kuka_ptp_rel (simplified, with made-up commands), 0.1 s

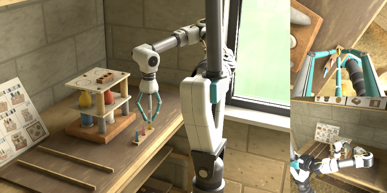R joints 116 66 -116 129 -88 80 60, 366 -225 74, 0 0 -100, -100 -2 0, 22, tips 0 -17 199, 15 8 199, -15 8 199. Torso joints 290. Base. Camera -350 1142 887, 43 -80 -41, -88 -47 -2

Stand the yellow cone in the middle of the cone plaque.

PTP_REL {A1 -0.36, A2 -0.15, A3 -0.56, A4 -0.09, A5 -0.63, A6 -0.64, A7 0.12}
GRIP(21.1)
SET_thumb({thumb_x 0.0, thumb_y 2.2, thumb_z -0.3})
SET_index({index_x -1.1, index_y -0.6, index_z 0.0})
SET_middle({middle_x 1.1, middle_y -0.6, middle_z 0.0})
